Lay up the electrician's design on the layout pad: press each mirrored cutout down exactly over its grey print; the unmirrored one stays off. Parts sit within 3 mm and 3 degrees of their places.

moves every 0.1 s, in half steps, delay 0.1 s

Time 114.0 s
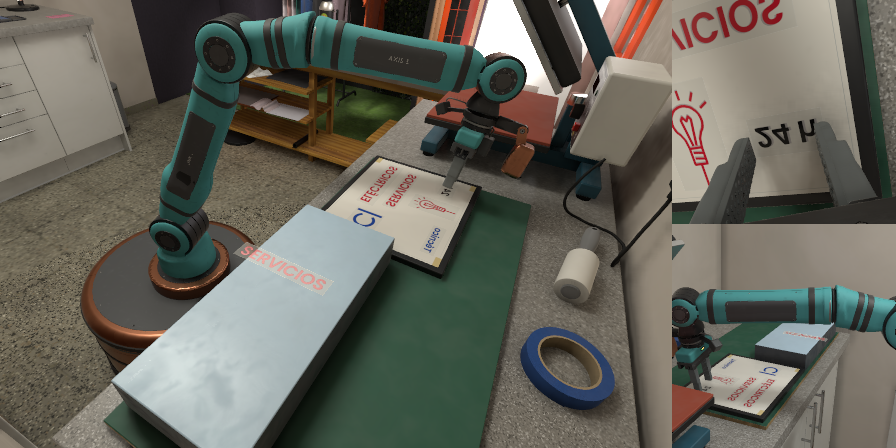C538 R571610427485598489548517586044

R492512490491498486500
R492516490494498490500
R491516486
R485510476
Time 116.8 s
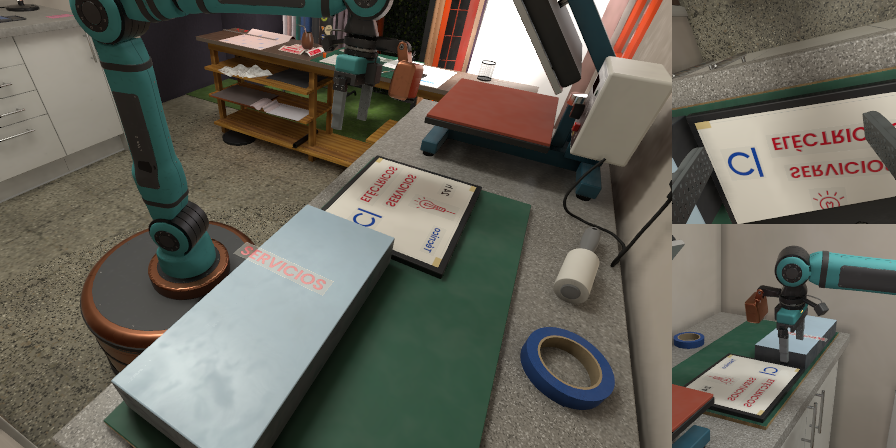C538 R506579437492598484548518586110

R371478552
R403482539
R441488523
hold
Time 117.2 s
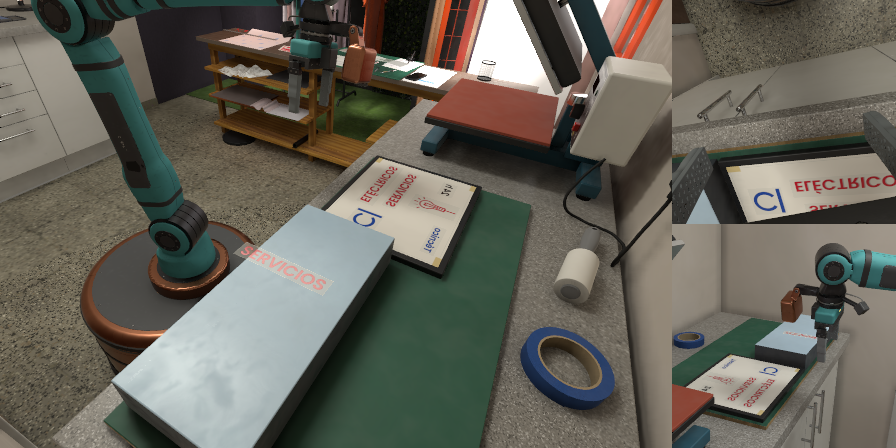C538 R488576444492598484548518586110

hold
hold
hold
hold
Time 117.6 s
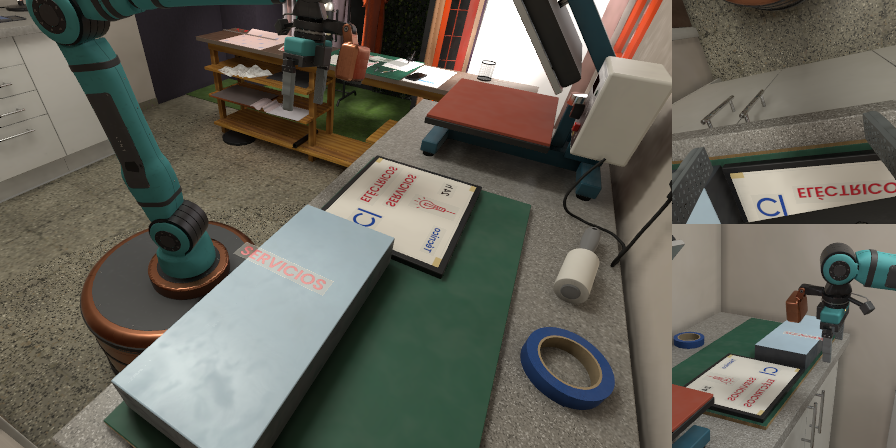C538 R487576445491598485548518586110

hold
hold
hold
hold
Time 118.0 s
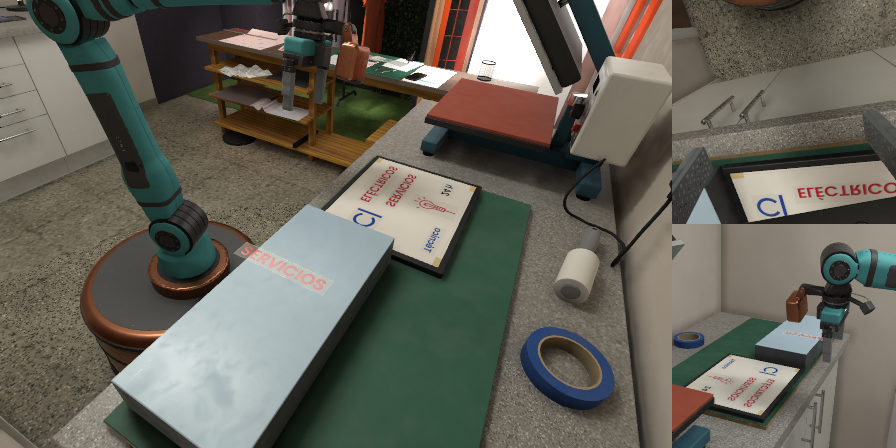C538 R487576445491598485548518586110

hold
hold
hold
hold
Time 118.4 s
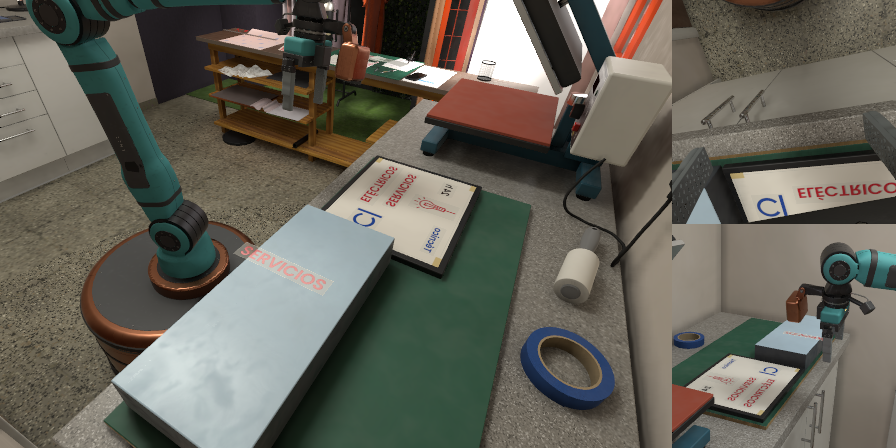C538 R487576445491598485548518586110

done
